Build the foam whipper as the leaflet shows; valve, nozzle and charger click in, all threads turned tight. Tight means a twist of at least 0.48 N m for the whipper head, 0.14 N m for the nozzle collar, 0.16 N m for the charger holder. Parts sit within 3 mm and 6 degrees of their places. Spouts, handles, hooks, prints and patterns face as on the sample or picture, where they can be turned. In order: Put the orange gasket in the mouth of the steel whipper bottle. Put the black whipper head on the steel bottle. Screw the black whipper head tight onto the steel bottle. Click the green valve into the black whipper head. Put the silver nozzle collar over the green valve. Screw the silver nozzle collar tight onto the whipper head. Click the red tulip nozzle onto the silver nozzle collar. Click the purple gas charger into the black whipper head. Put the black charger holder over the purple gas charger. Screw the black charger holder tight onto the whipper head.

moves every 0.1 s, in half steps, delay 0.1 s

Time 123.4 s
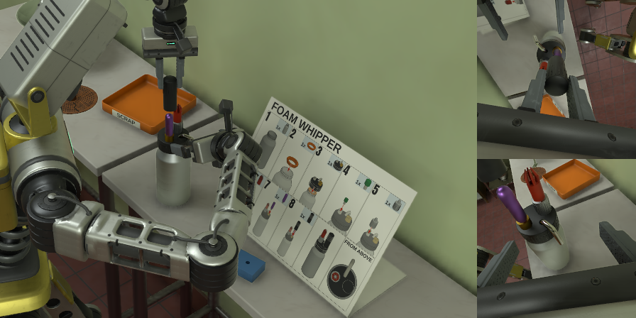C538 R491768605458547578588499547110e503747491 L477733609500600499402500482028e425688658

R471542490518532509500e480504451
R472542488519530507500e484492467
R474538489519528504500
R476532490519526504500e503452507
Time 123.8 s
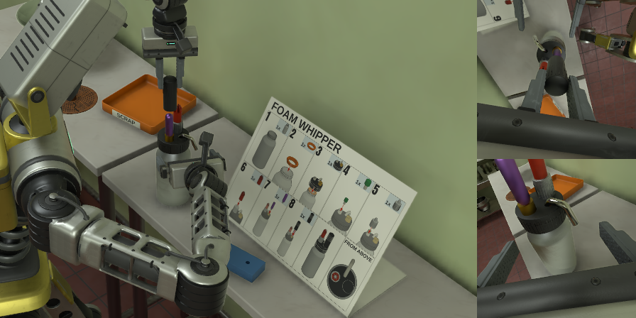C538 R485777603476533592597500525110e499748481 L477733609500600500402500483028e425688658

R479528492517524503500e510458522
R485530491513522501500e511484521
R491522492507516500500
R498510496503506499500
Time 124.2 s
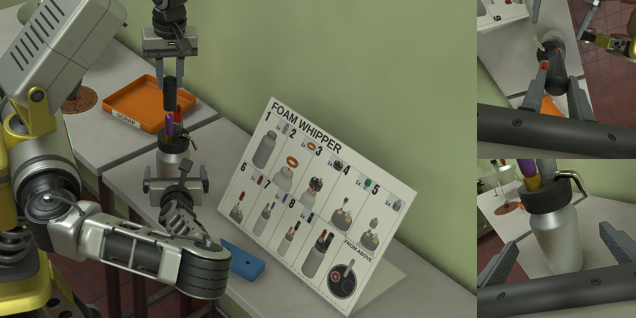C538 R479785600495520598600500505110e500741485 L477733609500600500402500483028e425688658

R500502500 L498500499
hold
hold
hold
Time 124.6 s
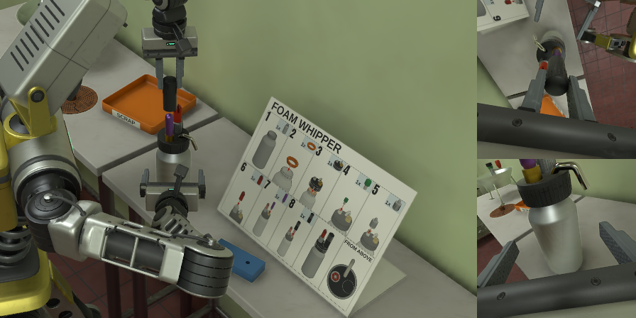C538 R479785600496519598600500504110e500742484 L477734609500600500402500483028e425688658

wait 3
R498502515
R496506530
R497510540 L500500500
R498510546
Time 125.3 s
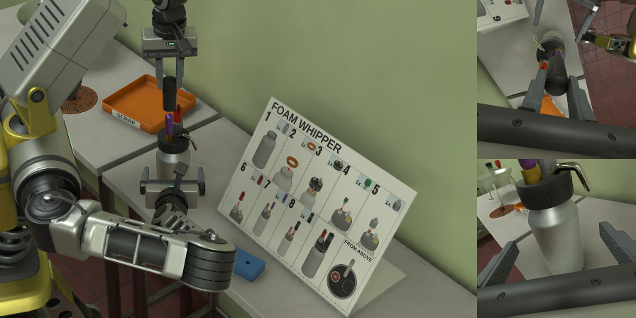C538 R479786604496519598600500504110e503742492 L477733609500600500402500483028e425688658

R497508547
R498508546
R499508537
R498506527e505500535
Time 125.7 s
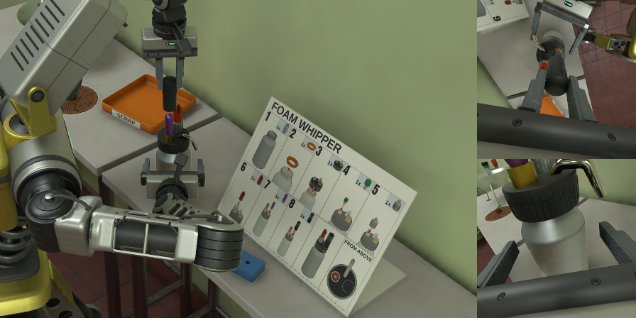C538 R478788613496519598600500504110e505743501 L477733609500600500402500483028e425688658

R499502513e502496520
Re499498509
hold
R500500500500500500460
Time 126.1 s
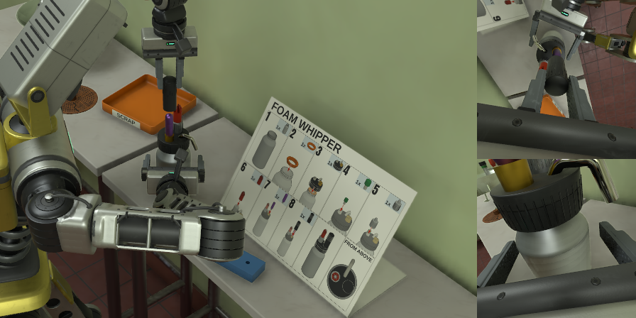C538 R478789617496519598600500504110e506742506 L477733609500600500402500483028e425688658

hold
hold
hold
hold
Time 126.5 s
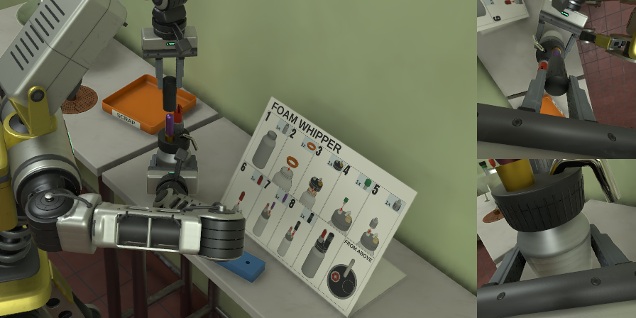C538 R478789617496519598600500504079e506742506 L477733609500600500402500483028e425688658

hold
L500510500
L500520500
L500530500
L500536500
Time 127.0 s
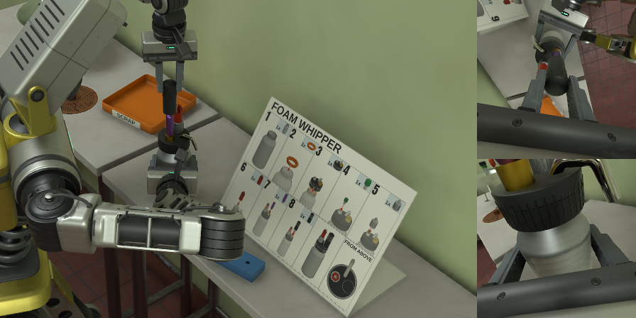C538 R478789617496519598600500504079e506742506 L477736609500600500402500483028e425688659

L500546500
L500552500
L500548500
L500540500
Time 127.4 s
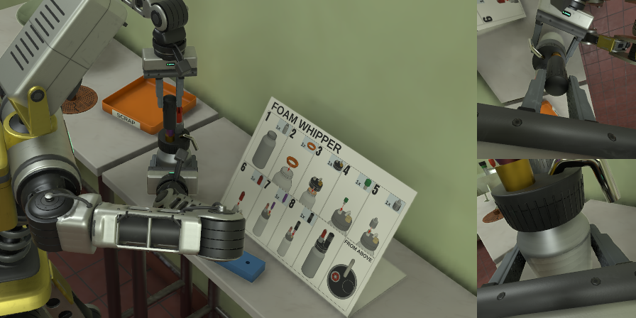C538 R478789617496519598600500504079e506742506 L477747609500600500402500483028e427691661

L500530500e501504498
L500524500
L500516500
L500512500500508500500
